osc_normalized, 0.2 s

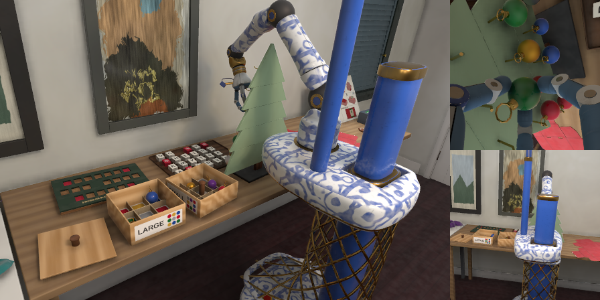R 428 4 279, -54 11 -83, 52 -74 -43, 33, tips 0 -25 146, 21 12 146, -21 12 146. Base. Camera -538 944 707, 69 -59 -43, -63 -78 6

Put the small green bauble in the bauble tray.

[-0.036, 0.348, -0.061, 0.008, -0.047, 0.063, 0.75, 0.000, 0.000, 0.000, 0.000, 0.000, 0.000, 0.000, 0.000, 0.000, 0.000, 0.000, 0.000]
